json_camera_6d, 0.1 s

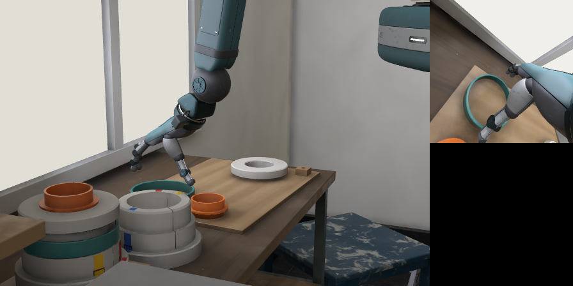R -109 73 1240, -1 97 24, -79 -15 59, 96, tips 15 -29 112, 21 123 112, 4 126 111. Base. Camera 404, 0 -97 -22
{"arm": {"position": [-0.109, 0.073, 1.240], "rotation": [-0.609, 0.179, -0.773, -0.793, -0.154, 0.589], "gripper": 0.096, "thumb": [0.015, -0.029, 0.112], "index": [0.021, 0.123, 0.112], "middle": [0.004, 0.126, 0.111]}, "base": [0.000, 0.000, 0.000]}

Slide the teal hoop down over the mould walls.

{"arm": {"position": [-0.109, 0.074, 1.241], "rotation": [-0.609, 0.179, -0.773, -0.793, -0.154, 0.589], "gripper": 0.096, "thumb": [0.015, -0.026, 0.114], "index": [0.021, 0.120, 0.114], "middle": [0.004, 0.125, 0.113]}, "base": [0.000, 0.000, 0.000]}
